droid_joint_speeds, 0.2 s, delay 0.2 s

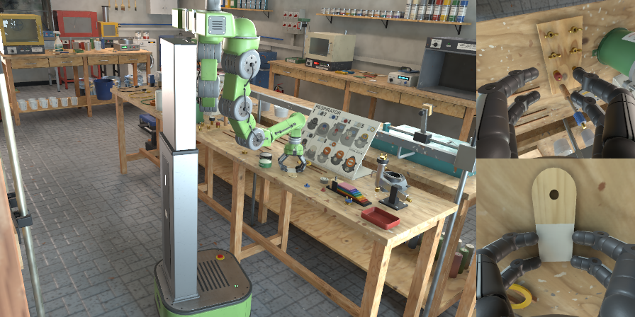R joints -22 -6 27 79 138 123 3, 435 -51 818, 0 1 -100, -91 41 0, 39, tips 18 -27 131, 18 27 131, -18 27 131, -18 -27 131. L joints 72 -14 53 90 57 -144 -101, 214 610 1020, 10 29 -95, -8 95 29, 44, tips 18 30 146, 18 -30 146, -18 -30 147, -18 30 146. Torso joints 780. Base. Camera -494 -1611 1574, 36 86 -37, 93 -36 5

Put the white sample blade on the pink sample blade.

[0.01, -0.10, 0.21, 0.11, -0.21, 0.35, -0.18, 0.82, 0.000, 0.000, 0.000, 0.000, 0.000, 0.000, 0.000, 0.000, 0.000, 0.000, 0.000, 0.000, 0.01, 0.00, 0.00, 0.00, 0.01, 0.00, -0.01, 0.65, 0.000, 0.000, 0.000, 0.000, 0.000, 0.000, 0.000, 0.000, 0.000, 0.000, 0.000, 0.000, 0.001, 0.000, 0.000, 0.00]
